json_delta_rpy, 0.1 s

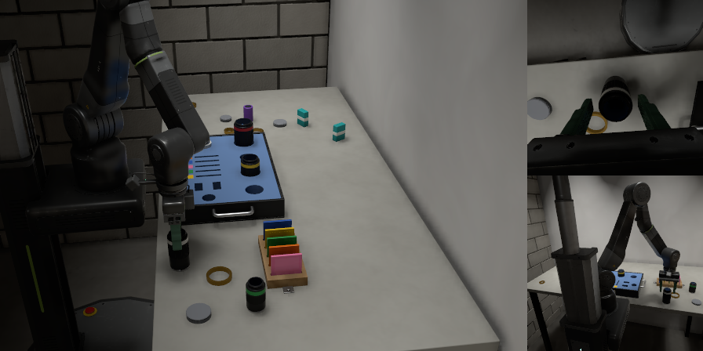R 258 -344 89, -1 0 -100, 2 100 0, 66. Base. Camera 291 -1545 903, 12 87 -49, 99 -15 -1

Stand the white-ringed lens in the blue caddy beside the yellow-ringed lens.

{"arm": {"position": {"x": -0.4, "y": 0.4, "z": -4.0}}}
